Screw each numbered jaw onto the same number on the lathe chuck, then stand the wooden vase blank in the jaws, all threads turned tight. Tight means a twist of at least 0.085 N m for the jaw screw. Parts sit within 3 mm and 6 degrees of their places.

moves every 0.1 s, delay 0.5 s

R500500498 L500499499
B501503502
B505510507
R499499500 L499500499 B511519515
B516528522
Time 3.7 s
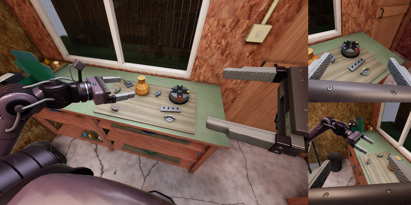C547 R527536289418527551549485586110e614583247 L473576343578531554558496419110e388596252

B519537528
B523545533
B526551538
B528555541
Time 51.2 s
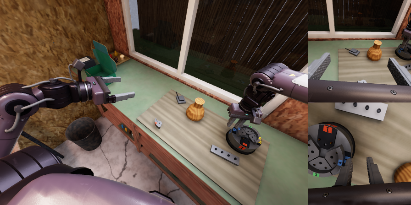C547 R595630331499600494401499515026e607537265 L473576343578531554558496419110e388596251

R468501505496459496500
R468502505497460495500
R468501506498460495500
R468501507499460494500
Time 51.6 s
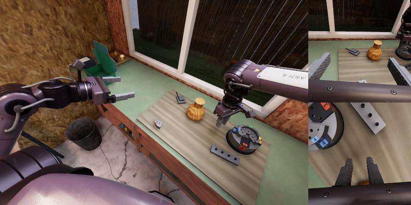C547 R579629332509599486415500447026e589530277 L473576343578531554558496419110e388596251

R467502507500460494500
R466503507500460494500e479500504
R466503508501460495500e485504504
R466504508502460495500e488503503
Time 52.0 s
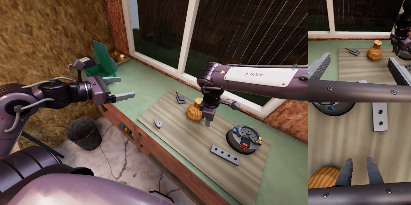C547 R565630335524597490462500407026e575527282 L473576343578531554558496419110e388596251

R466503509503459495500e493504503
R464504509504459496500e502511504
R464504509505460496500e507513503
R464504508506460497500e510512502
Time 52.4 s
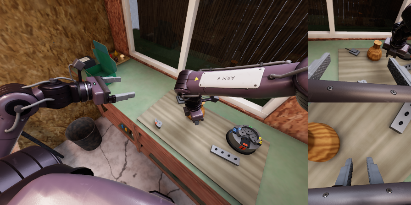C547 R552631339534594505516500401026e566526284 L473576343578531554558496419110e388596251

R463504508506459498500e510506500
R464505507506459499500
R464506506506460499500
R465507505506463500500
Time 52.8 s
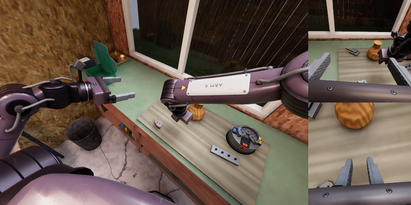C547 R536633343530591529571499429026e564529285 L473576343578531554558496419110e388596251

R467508504505467501500
R473511502503476502500e506516503
R480514502502486502500e503521505
R490513501501494501500e501518504
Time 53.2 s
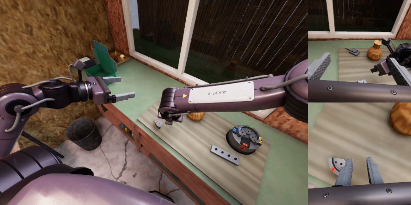C547 R518636347505586551600500491026e568531285 L473576343578531554558496419110e388596251

R497510499e500514503
R501506498e502509501
hold
hold
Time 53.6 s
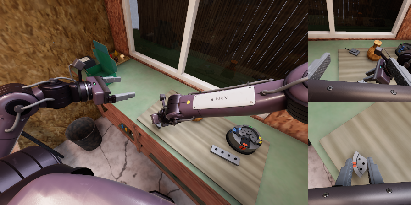C547 R504640349481582553594500533026e570536286 L473576343578531554558496419110e388596251

hold
R500501499
R500504499
R501509499500499500500
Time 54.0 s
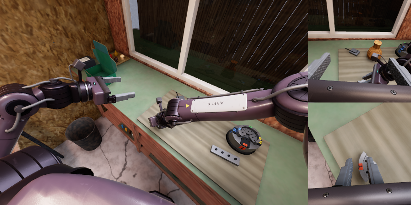C547 R502644350479582553593500536026e570540286 L473576343578531554558496419110e388596251

R501512499e502513501
R500513498e504518501
R501511499e502515501
R501508499e501510500
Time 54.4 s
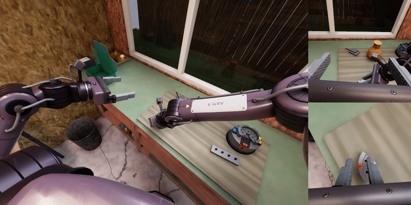C547 R502645350479582553593500536026e570540287 L473576343578531554558496419110e388596251

R500504498
R500501499
hold
hold
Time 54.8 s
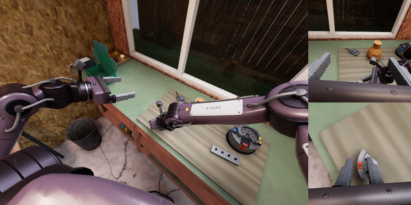C547 R502650350479582553593500537026e571545287 L473576343578531554558496419110e388596251

R500499498500500500474
hold
hold
R501499499
hold
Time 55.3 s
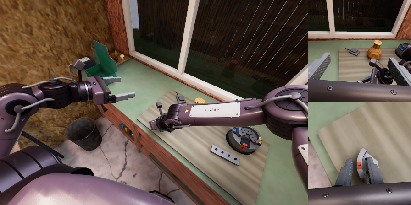C547 R502652350479582553593500537026e571548287 L473576343578531554558496419110e388596251

hold
hold
hold
hold
hold
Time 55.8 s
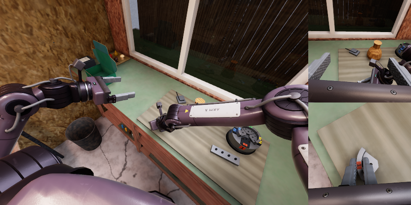C547 R502652350479582553593500537012e571548287 L473576343578531554558496419110e388596251

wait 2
R502493499
R504487498
R513481494501498500500
R525478489501496500500
R540478485500494501500
R551480481500492501500e553485473
R556481479500491500500e559491464
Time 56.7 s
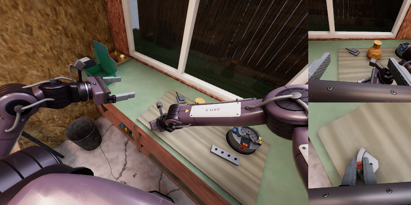C547 R503651350479582553593500537011e572547287 L473576343578531554558496419110e388596251

R556482478500491500500e557500458
R556484479500491500500e555507451
R557486479500491500500e549511447
R557487478500491500500e541509444
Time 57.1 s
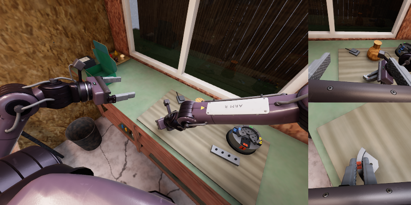C547 R516642345475582552590500543011e591538278 L473576343578531554558496419110e389596251

R558487478500491500500e532509445
R559489478499491500500
R559489479499492500500e517505453
R558491480500492499500e512508458
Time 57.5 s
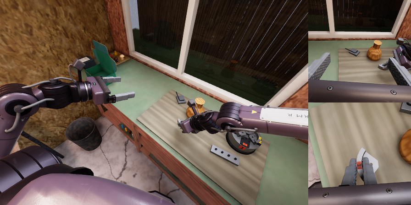C547 R537635337469582549584500554011e609538263 L473576343578531554558496419110e388596251

R559492479500491499500e507505465
R559493480500491500500e504505472
R557495481500491500500e503506479
R550498483499493500500
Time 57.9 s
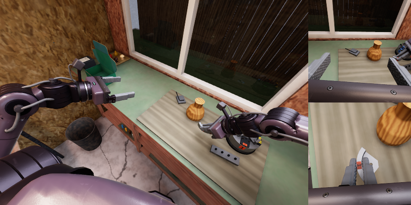C547 R566630327462582543575501566011e626542233 L473576343578531554558496419110e388596252

R541502487499495500500
R528508493500497499500
R517513498
R508513501
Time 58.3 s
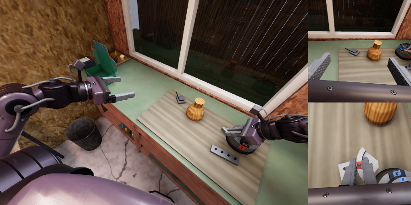C547 R589627319457582538567500574011e628544221 L473576343578531554558496419110e388596252

R502510502
R500505500
hold
hold
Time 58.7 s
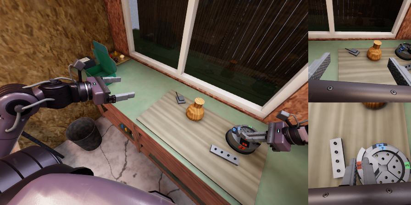C547 R607628314454582534560500580011e628546218 L473576343578531554558497419110e387596252

hold
hold
hold
R499499500
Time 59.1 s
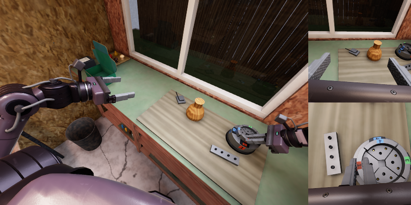C547 R609633314455582534560500580011e628547220 L473576343578531554558496419110e388596251

R498499500
hold
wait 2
R500499500
R501501501500499501500
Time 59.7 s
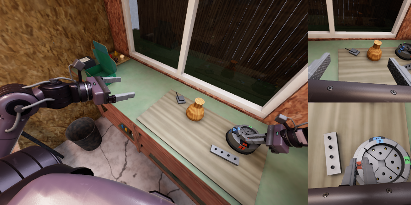C547 R609633315455582534560500580011e628547220 L473576343578531554558496419110e388596251

R500502501
R500502500
R499502499
R499502499
R499503499
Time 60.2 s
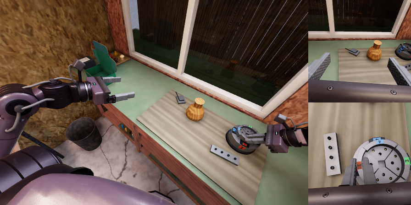C547 R609633315454582534560500580011e628547220 L473576343578531554558496419110e388596252

R499503499500500500500
R499503500
hold
hold
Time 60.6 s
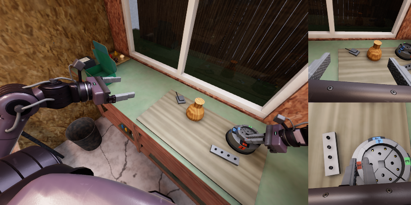C547 R609635315454582534560501580011e628547222 L473576343578531554558496419110e388596251

R499500500501500500510
hold
hold
hold
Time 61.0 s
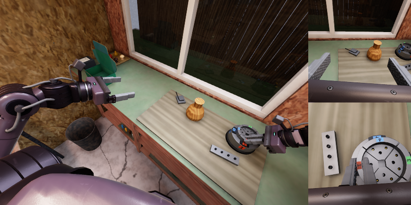C547 R609636315454582533560501580011e628547222 L473576343578531554558496419110e388596252

hold
hold
hold
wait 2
R500499498
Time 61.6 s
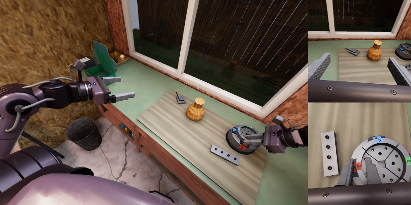C547 R609636316454582534560501580021e628547222 L473576343578531554558496419110e388596251

hold
hold
R499499499
hold
R499496499
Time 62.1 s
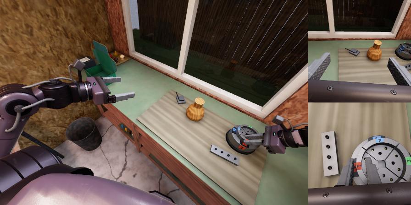C547 R609636315454582534560500580021e628548222 L473576343578531554558496419110e388596252

R499491499
R499485498498503498500
R497480495496508495500
R493484490493516492497
R488495483488524489500
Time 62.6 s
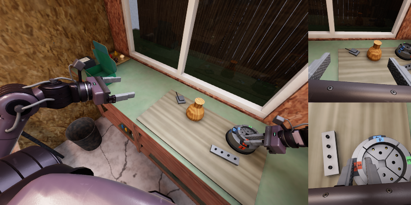C547 R609636315454582534560500580021e628548222 L473576343578531554558496419110e388596252

R484506479484529487500e499491506
R483514477481531488500
R484518477480530490500
R486522479480529493500
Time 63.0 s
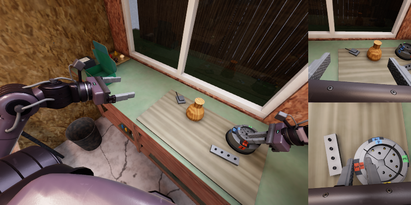C547 R608629314461586534567500574021e628546218 L473576343578531554558496419110e388596251

R489522484484524496500
R493522488489517498500
R496519492493510499500
R498514496
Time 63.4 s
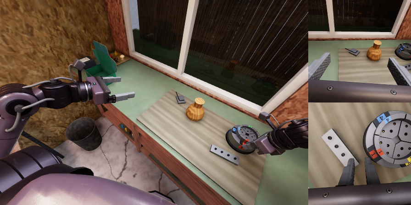C547 R602633305490597522592501539018e628543220 L473576343578531554558496419110e388596252

R499508498499501500500
R500503499
hold
hold
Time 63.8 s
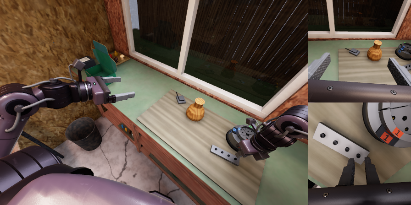C547 R598643298500600501600500508018e625543235 L473576343578531554558496419110e388596251

R500502499
R499505500501500500500
R499509501e499501504
R499511501e499502505
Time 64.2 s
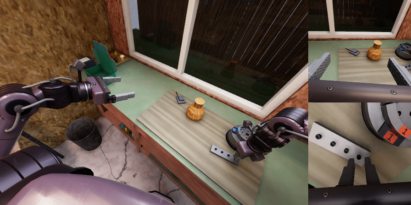C547 R597646298500600499600500506018e625544238 L473576343578531554558496419110e388596251

R499509500e498502506
R500506499
hold
R500500499
R499499499500500500482
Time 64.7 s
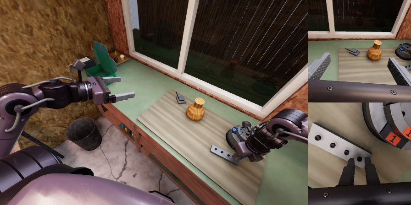C547 R597649299500600500600500506018e624545239 L473576343578531554558496419110e388596252

hold
hold
hold
hold
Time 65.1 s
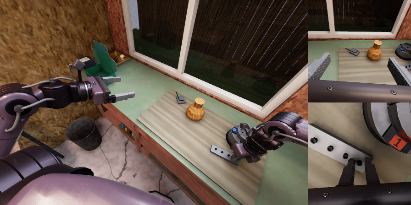C547 R597652299500600500600500506018e624545240 L473576343578531554558496419110e388596252

hold
hold
hold
R500493499
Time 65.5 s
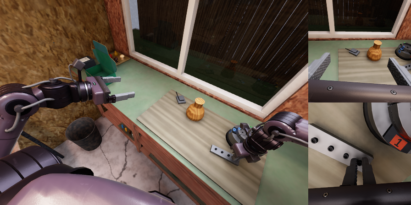C547 R597651299500600500600500506009e624545240 L473576343578531554558496419110e388596252

R501484500500498500500
R504474504500489500500
R508467509500479501500
R513465515500469500500
R517466521500462500500
R520469524500459500500
R521473525500459500500e488481517
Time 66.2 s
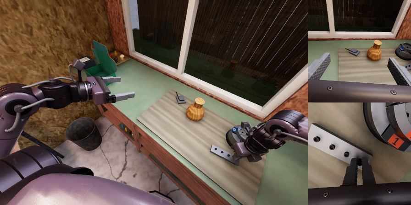C547 R597648299500600500600500507008e624544239 L473576343578531554558496419110e388596252

R520480523500463500500
R517488520501469499500
R512501514501478499500
R508511509500487500500
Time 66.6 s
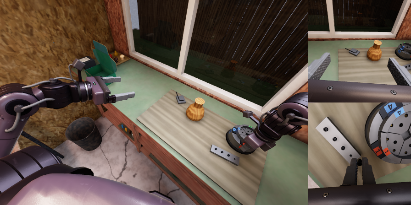C547 R603634306500600500587500549008e623537240 L473576343578531554558496419110e388596252

R504515503500494500500
R501512500
R500507498
R500501499500500500500
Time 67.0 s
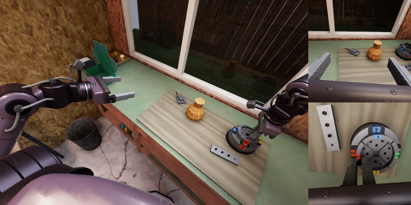C547 R611625316500600500548500588008e618531246 L473576343578531554558496419110e388596251

R500499499
hold
hold
R500501499
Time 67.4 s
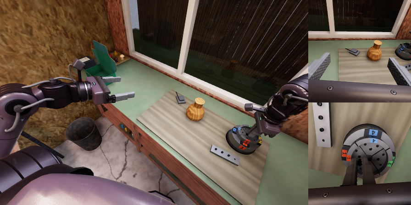C547 R613630319500600500537500593008e617533249 L473576343578531554558496419110e388596251

R500503498
R500504498e502508501
R500505499e502509501
R500505499e500506503
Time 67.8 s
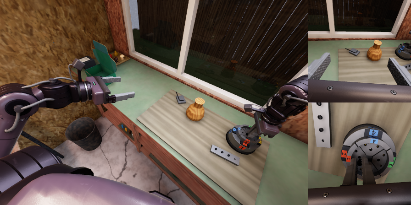C547 R613631319500600500537500593008e617533250 L473576343578531554558496419110e388596251

R500504499
R500504499
R500504499
R500504499
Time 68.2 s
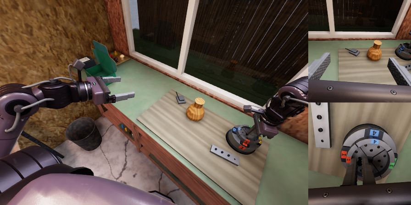C547 R613633319500600500537500593008e618535250 L473576343578531554558496419110e388596251

R500505499
R500504499
R499503499
hold
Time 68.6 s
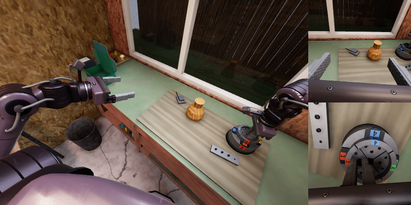C547 R613635319500600500537500593008e618537250 L473576343578531554558496419110e388596251

hold
R500500499501514500500
R500500500501531500500
R500500499501544500500
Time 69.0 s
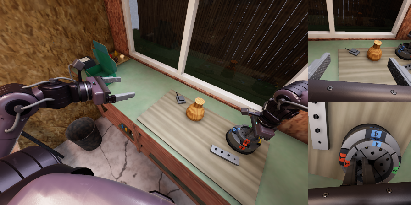C547 R613637319500600499537501593009e618537251 L473576343578531554558496419110e388596251

R500500499501552500500
R499500499500557500500
R499500499500558500500
R499500499500557500500e501507500
